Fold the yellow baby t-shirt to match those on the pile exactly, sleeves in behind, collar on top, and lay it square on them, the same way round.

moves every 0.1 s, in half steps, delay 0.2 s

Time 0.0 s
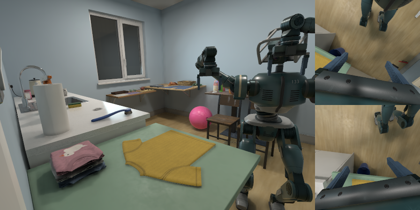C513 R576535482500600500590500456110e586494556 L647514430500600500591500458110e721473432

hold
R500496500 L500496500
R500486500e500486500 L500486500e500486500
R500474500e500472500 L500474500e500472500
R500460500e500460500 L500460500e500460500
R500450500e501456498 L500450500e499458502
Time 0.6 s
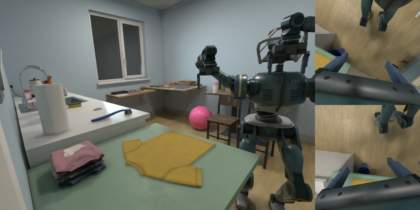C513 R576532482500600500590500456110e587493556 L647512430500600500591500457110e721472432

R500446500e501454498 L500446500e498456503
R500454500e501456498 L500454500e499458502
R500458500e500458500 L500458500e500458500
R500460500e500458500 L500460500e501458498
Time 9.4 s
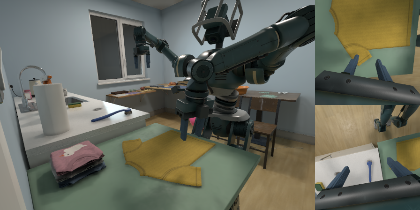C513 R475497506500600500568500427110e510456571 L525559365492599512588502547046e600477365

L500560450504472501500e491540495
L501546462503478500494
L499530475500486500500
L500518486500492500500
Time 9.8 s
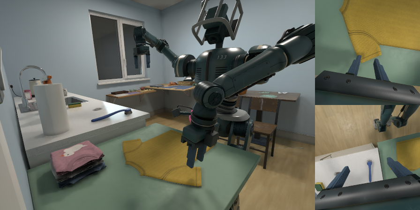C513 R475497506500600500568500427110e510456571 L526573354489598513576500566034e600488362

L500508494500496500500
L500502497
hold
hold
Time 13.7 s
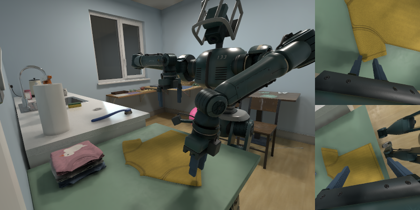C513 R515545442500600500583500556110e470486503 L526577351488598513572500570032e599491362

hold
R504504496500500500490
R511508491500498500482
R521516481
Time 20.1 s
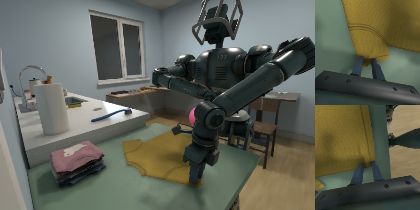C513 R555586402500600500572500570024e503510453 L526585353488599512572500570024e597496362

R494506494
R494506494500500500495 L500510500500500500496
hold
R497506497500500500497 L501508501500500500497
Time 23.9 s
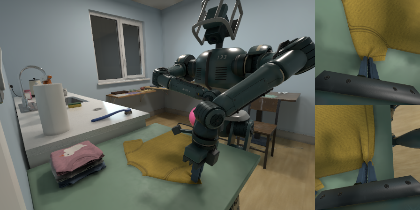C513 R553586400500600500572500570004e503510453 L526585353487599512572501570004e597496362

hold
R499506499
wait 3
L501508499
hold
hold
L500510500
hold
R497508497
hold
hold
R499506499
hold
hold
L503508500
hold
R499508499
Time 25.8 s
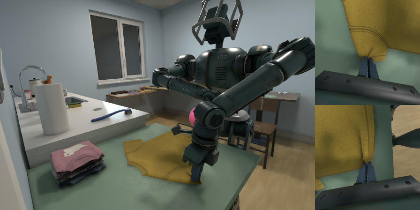C513 R553586400500600500572500570004e503510453 L526585353488599512571500570004e597496362

L500510500
R497506500
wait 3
R499508499
hold
hold
R499506499 L501508499
R499506499499500499500 L501504499
R499504499 L500500500
R497500500496500499500 L500496500
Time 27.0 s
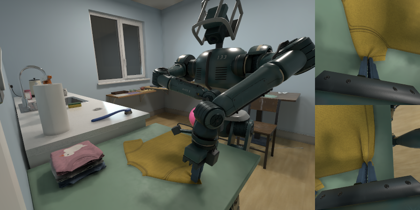C513 R553586400500600500572500570004e503510453 L526585353488599512571500570004e597496362

R497498500494500497500 L499488501499502499500
R497494500496500496500 L499480501
R499490501496500496500 L496476504497500497500
R499486501494500494500 L496474504
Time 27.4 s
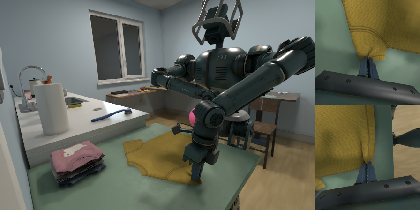C513 R553585400501600498572500570004e502510454 L526584353488599512572500570004e597495362

R497486503493500493500 L493470510497500497500
R494484506493500493500 L489468512497500497500
R494484506493500493500 L486468514497500497500
R493486507493500493500 L485470516497500497500
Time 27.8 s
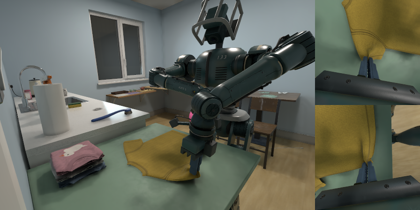C513 R552583401505600494572500570004e498509456 L525578354490599510572500570004e597492363

R493488507493500493500 L483472517497500497500
R492488509493500493500 L481474520497500494500
R490488510494500492500 L479476522
R490488510494500492500 L477478525497502497500
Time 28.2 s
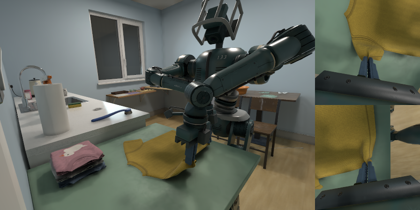C513 R551580402510599489572501570004e493509460 L522572357492599508572500570004e594488364

R490490510493500493500 L477480525497500497500
R489492512493500493500 L474482527497500497500
R489494512491500492500 L474486527497500497500
R489496512491500492500 L472488529497500497500
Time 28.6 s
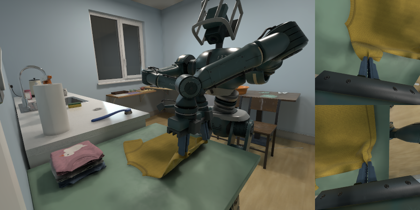C513 R549577404516597484572500570004e488509465 L517567362495600506572500569004e590485367

R489496512493500493500 L472492529497500497500
R488496513493500493500 L472494529496500496500e465492525
R488496513493500493500 L472498529e464492526
R488498513493500493500 L471500530497500497500e468498525
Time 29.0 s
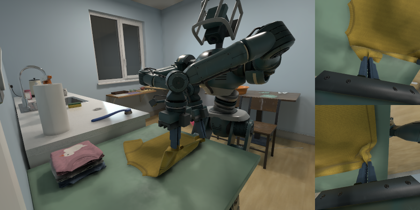C513 R547576407521595478572500570004e483510471 L511564368497600504572500569004e584484371

R489500512493500493500 L472502529497500497500
R489502512493500493500 L472506529497500497500
R489504512494500492500 L472510529497500497500
R488504513494500492500e485504530 L474514527497500497500
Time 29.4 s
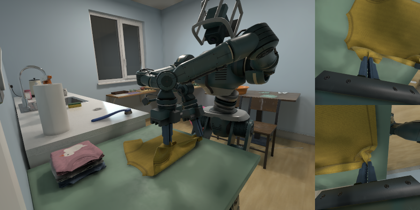C513 R544575409525593473572501569004e479511478 L505564374499600501572500570004e577483376

R489506512493500493500 L475516526497500497500
R490506510493500493500 L475516523497500497500
R490508510493500493500 L478520523497500497500
R492508509493500493500 L481522520497500497500
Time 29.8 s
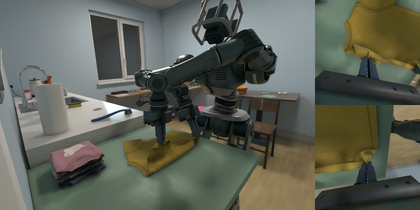C513 R542576412530590468572500569004e476512484 L500567380501600499572500570004e570486381

R493510507493500493500 L483524517494500497500
R493510507493500493500 L483526517
R493510507491500492500 L485526516497500497500
R494510506491498492500 L488528513497500497500
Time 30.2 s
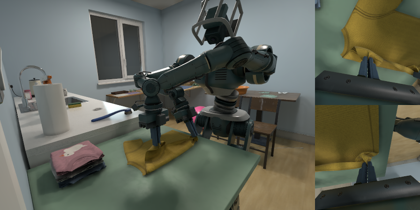C513 R540578414535586464572500569004e474515490 L495571384503600497572500570004e564490386

R496512504493500493500 L490526510497500497500e483528517
R496510502494500494500 L494526506497500497500e489530512
R499510501496500496500 L496522502e493526507
R499508501496500496500 L496518502499500499500
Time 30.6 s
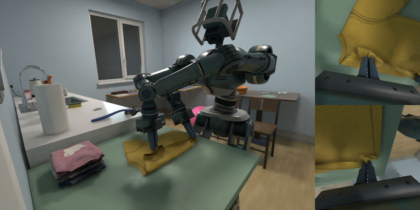C513 R539580415540582459572500570004e472518496 L493577387505600495572500570004e560495391

R499506501 L497516503499500499500
R499506501497500497500 L499512501
R500504500 L500508500
R500504500 L501506499
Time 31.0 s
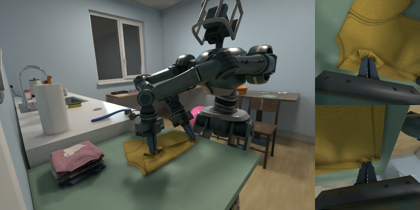C513 R538581415542580456572500570004e472520498 L492581388507600493572500570004e559500393

hold
L499500499499500499500
L500500500
hold
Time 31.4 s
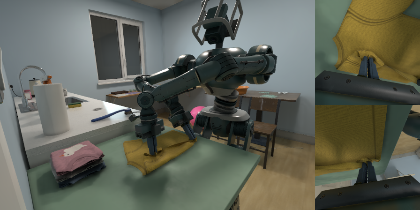C513 R538582415543579456572501570004e472521499 L492582388507600493572500570004e559501393

hold
hold
R500498500499500499500 L499496499
R501496499 L501490496
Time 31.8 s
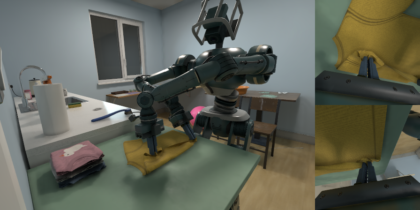C513 R538582415542579456572500570004e472521499 L492582388508599493572500569004e559501393

R504492496498500496500 L506480494
R504486493498500496500 L508472491
R507482490496500496500 L511466486
R508482488496500496500 L515464484
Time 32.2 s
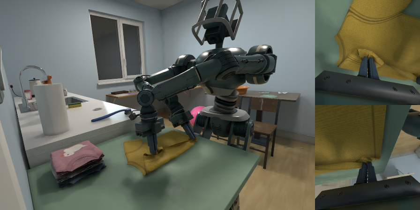C513 R539581415544578455572500570004e472521499 L493579387507599493572500569004e559499392

R511486488494500494500 L518464481
R511488488496500496500 L519468480
R512492487496500496500 L522472477
R515492484 L523476475
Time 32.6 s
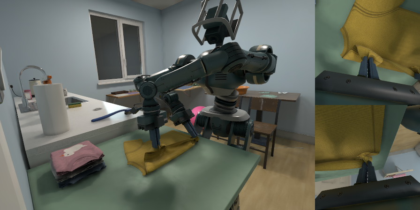C513 R541578412546575452572500569004e472521499 L496572383507599492572500570004e563493388

R515494484497500497500 L526478473
R515494484497500497500 L528482471
R515498484 L530486468
R514502486499500499500 L530492468
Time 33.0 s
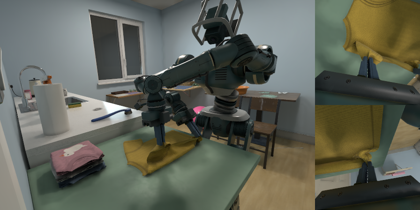C513 R544576409548573451572500569004e473522496 L501567378507599493572500570004e568488383

R514506486 L530496468
R512508487 L529500470
R512508487 L526504473
R510508490 L522504477
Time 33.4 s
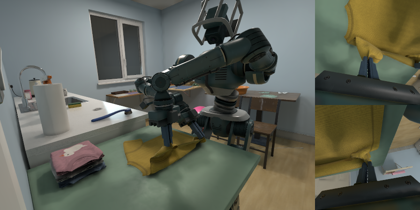C513 R547576406549572450572500569004e475523493 L507565371507599493572500570004e574486378

R507506493 L515504484
L510504490
R501502499 L503502497
L499502501
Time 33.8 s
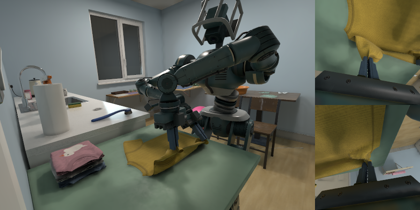C513 R548578404549572450572500570004e476525490 L511566367508599493572500570004e578485374

R499500501 L493500507
R497498503499500499500 L490500510499500499500
R496496504497500497500 L486502514497500497500
R496496504497500497500e495494509 L485504519496500496500
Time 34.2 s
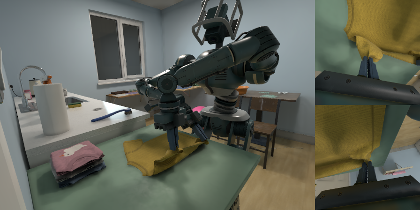C513 R548578404549572450572500569004e476525490 L511566368508599493572500570004e578486374

R496496504497500497500 L483506517496500496500
R496496504497500497500 L483508517496500496500
R494496506497500497500 L483508517494500497500
R494496506497500497500 L483508517494500497500
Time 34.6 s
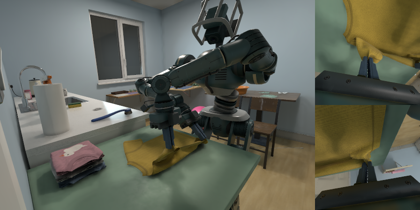C513 R547577405550570448572500569004e475524492 L508567371510599490572500570004e573486378

R496496504497500497500 L483510517496500496500
R496498504497500497500 L485514516496500496500
R494500506497500497500 L485516516496500496500
R494500506497500497500 L486516514496500496500
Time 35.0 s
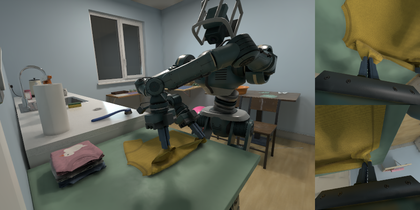C513 R546576406551568447572500569004e475524495 L504569375513598486572500570004e568489382

R494500506497500497500 L486518514496500496500
R494500506497500497500 L489520512497500497500
R494500506497500497500 L489522512497500497500
R494500506497498497500 L489522509497500497500
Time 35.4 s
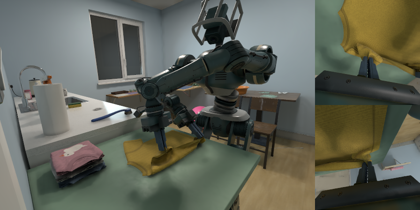C513 R545576407552565445572500569004e474525497 L501573378516597483572500570004e564492387

R494502506497498497500 L492524509497500497500
R493502507497500497500 L493522507
R494502506 L494520506499500499500
R497500503497500497500 L494516503499500499500
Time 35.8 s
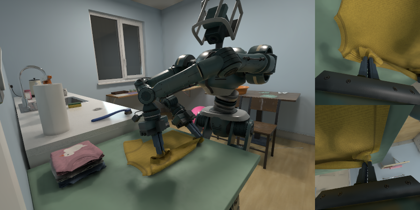C513 R544577409554563444572500570004e473525500 L499578380518597482572500570004e560497391

R499502501e499500504 L499512501499500499500e496520504
R499502501 L500508500e499516499
R499500501 L500504500e500512497
Le499506499
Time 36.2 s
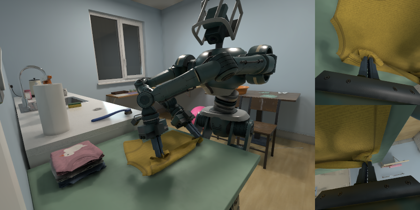C513 R543577409555562443572500570004e473525502 L499581380519596481572500570004e559501393

hold
hold
R500500500500500500510
hold
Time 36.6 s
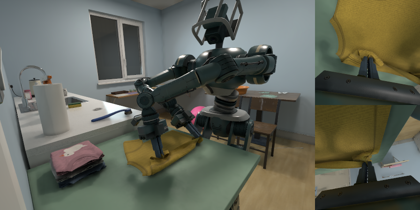C513 R543577410555562443572500570004e473525502 L499581380519596481572500570004e559502393

hold
hold
R500500500500500500512
hold
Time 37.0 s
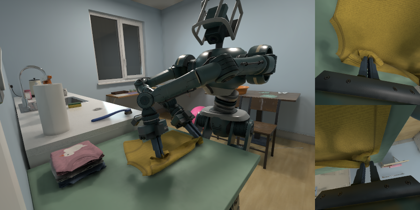C513 R543577410555562443572500570014e473525502 L499581380519596481572500570004e559502393

hold
hold
R500500500500500500512
hold
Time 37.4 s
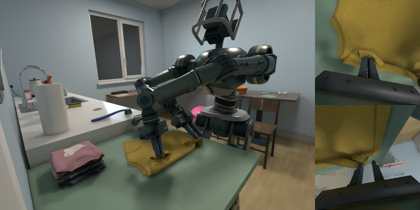C513 R543577410555562443572500570026e473525502 L499581380519596481572500570004e559502393

hold
hold
R499500501
R494498506501500501500
R489496512504500504500
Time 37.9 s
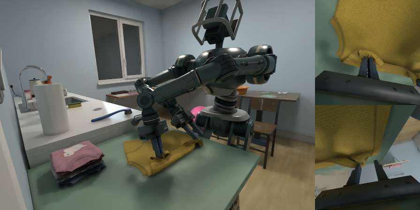C513 R543577410555562443572500570038e473525502 L499581380519596481572500570004e559502393

R482494519510500507503
R478492523513500510503
R478490523512500511500
R481488520510500512500
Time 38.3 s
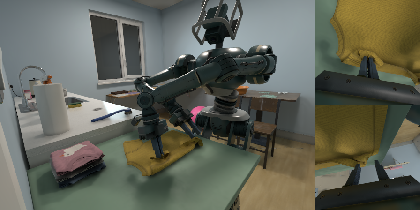C513 R540576413553566446572499570041e472523503 L499581380519596481572500570004e559502393

R483488520512500511500
R482488519513500512500
R483486517513500512500
R485484516513500512500
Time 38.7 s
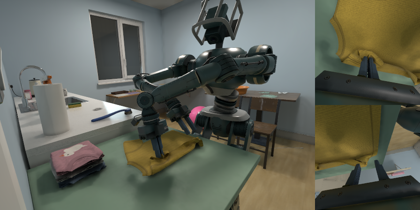C513 R536573417547574452572500569041e470518505 L499581380519596481572500570004e559502393

R488482513512500511500
R490480510512498511500
R492482509512498511500
R494486506510500510500
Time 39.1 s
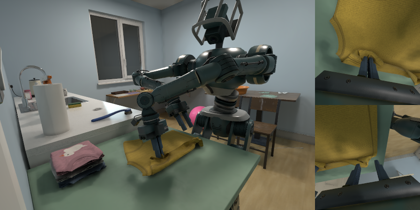C513 R533570420540582459572500569041e469512504 L499581380519596481572500570004e559502393

R497490503
R500494500503500503500
hold
hold
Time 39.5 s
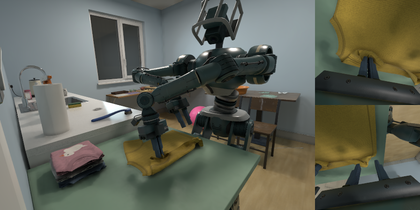C513 R532567421536586464572500570041e469508501 L499581380519596481572500570004e559502393

R500500500
hold
R497496503501502501500 L500500500500500500510
R492492506503504503500
R483484515507506507500 L500500500500500500517
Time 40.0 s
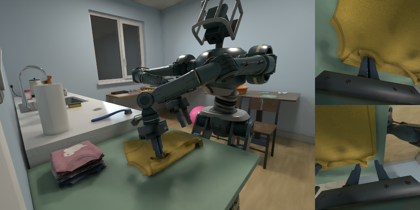C513 R532567421535587464572500570041e469508501 L499581380519596481572500570005e559502393

R472476523513510510500
R461468532517514514500e495456511 L500500500500500500515
R453466541520518517500e499448513
R447470544522520518500 L500496500500500500505
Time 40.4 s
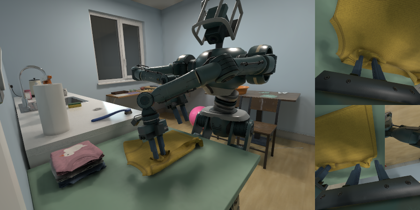C513 R528563425528591468576499565041e469504502 L499581380519596481572500570030e559502393

R446476542522524515500 L500490500501500501500
R444484541520526511500 L500480500506500506500
R442486541517530508500 L501468499509500508500
R440486542517530505500 L504464498512500511500
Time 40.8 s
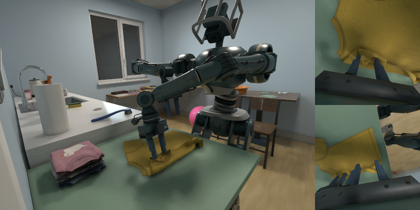C513 R517557433514597479585499552041e468495506 L499580380518597481572500570040e559501392

R439488544516532504500 L506470497512500511500
R437490542514532505500 L507476493512500511500
R436492544516532507500 L508478491512500511500
R439494541514528505500e505486532 L511482488512500511500
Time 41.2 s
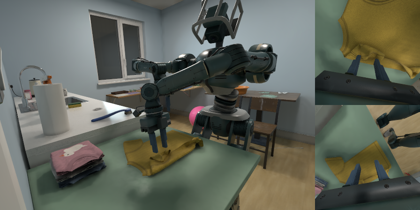C513 R504554442506599488595498532041e468492515 L499573380511599489572500570040e564495386

R443496537513526504500 L512486487512500511500
R454496528510522504500 L512490487510500510500
R469498518509514503500 L510494490507500507500
R482502510506508503500 L506500494
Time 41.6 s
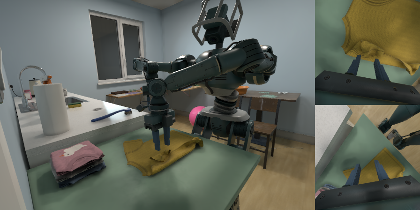C513 R492553450501600497599499512041e468490523 L502570377502600497572500570040e571493378

L501500499501500501500
L500500500
hold
hold
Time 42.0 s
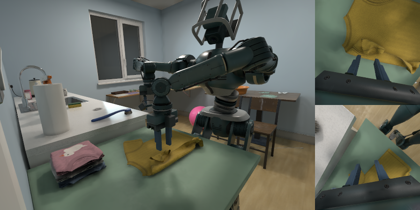C513 R488553452500600500600500507041e468490524 L503569376500600500572500570040e575492376

L506504500500500500496
L513506498500500500492
L521512498
L527518498500500500497
L527522498
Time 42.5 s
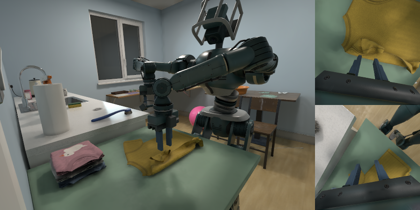C513 R489553452500600500600500507041e468490524 L504570376500600500572500570032e576492375

L524524498
L516526501
L510528501e501506499
L507530501
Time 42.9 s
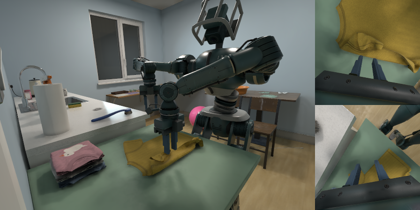C513 R489553452500600500600500507041e468490524 L509574376500600500572500570029e580493372

L504530501
L501526501
L499516501
L499508501
